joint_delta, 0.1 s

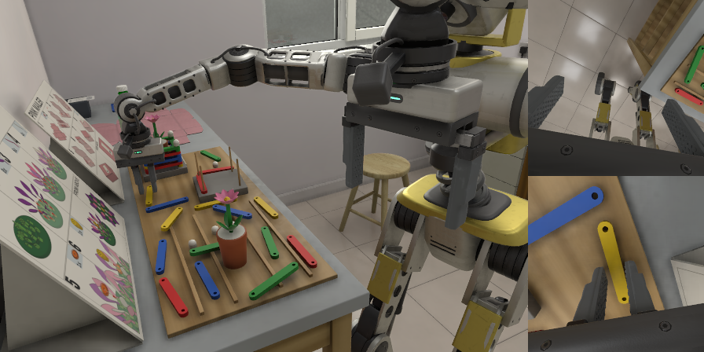R joints 103 61 -121 54 -73 78 -75, 483 -544 924, 0 0 -100, 90 -43 0, 21. L joints 129 31 -109 87 -57 95 -127, 447 140 1152, 0 0 -100, 0 -100 0, 110. Torso joints 410. Base. Camera 770 339 1355, -54 -72 -43, -78 62 -7

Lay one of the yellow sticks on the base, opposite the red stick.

R481499502498503483494500 B500500500
